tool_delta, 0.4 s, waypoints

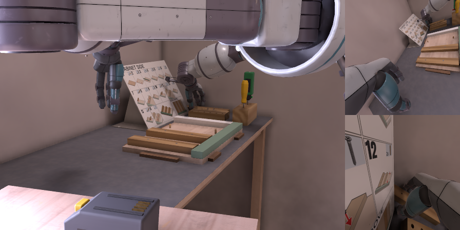R 115 381 1927, 9 98 18, 45 -20 87, 66, tips 24 43 154, 30 129 154, 5 130 154. L -169 195 1036, 0 100 0, 38 0 -93, 60, tips 21 -18 154, 29 -98 155, 6 -98 154. Base. Camera 1259, 0 21 98, 100 0 0

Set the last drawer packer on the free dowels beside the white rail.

R500500502500500500499t500500500i500500500m500500500 L500500500500500500499t501500500i500500500m500500500 B500500500
